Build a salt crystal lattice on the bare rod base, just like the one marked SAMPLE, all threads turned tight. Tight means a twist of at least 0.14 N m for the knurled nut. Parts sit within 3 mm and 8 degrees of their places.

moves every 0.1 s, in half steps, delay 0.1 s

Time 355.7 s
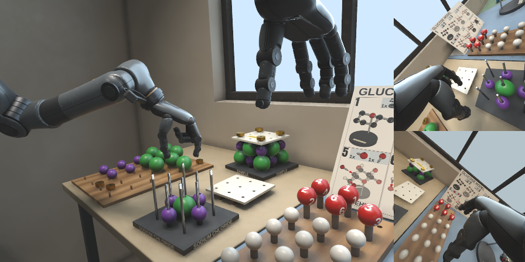C512 R531510344500600500579500561096t517487622i529606623m506607625r482607621e467414266 L485548423500600499401500488036t517490624i527418625m506456575r487460566e374520435

L494510611
L494510611500498500500
L494508611500498500500
L494508611
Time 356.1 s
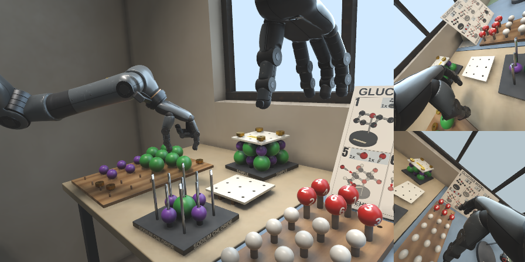C512 R531510344500600500579500561096t517487622i529606623m506607625r482607621e467414266 L483550447500600500401500486036t517490624i527418625m506456575r487460566e371515442

L493512607502496500500
L495526597
L495540579
L496546545
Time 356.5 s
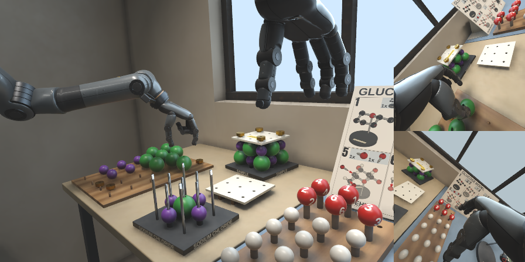C512 R531510344500600500579500561096t517487622i529606623m506607625r482607621e467414266 L482554469499600500401500484036t517490624i527418625m506456575r487460566e371510446

L499542514
L500528498
hold
hold
